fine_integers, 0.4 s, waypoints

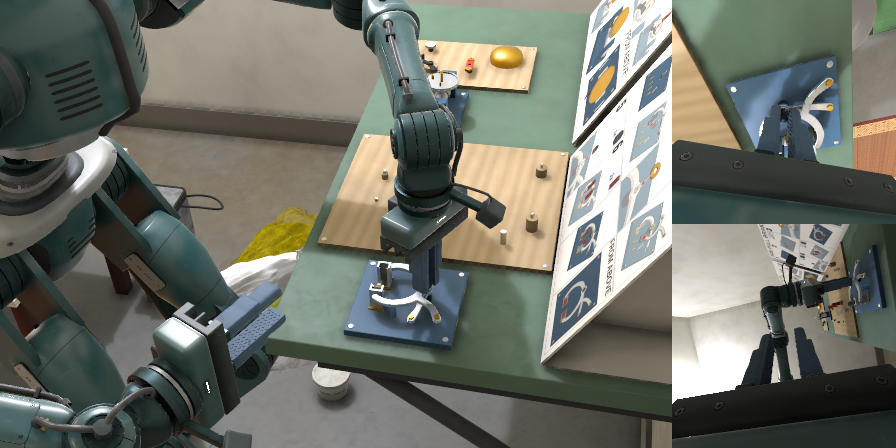R 488 -232 993, 22 97 1, 0 1 -100, 25. L 542 28 828, 0 -2 -100, -27 -96 1, 10. Base. Camera 892 -768 1641, -39 66 -64, 89 45 -8
48754,-23163,99314,-15521,1791,-1746,2545,54189,2750,82765,30976,-4265,64,1005,0,0,0

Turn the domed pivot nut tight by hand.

48710,-23155,99357,-15521,1763,-1785,2545,54147,2816,82881,30999,-4231,66,2505,2,-6,0
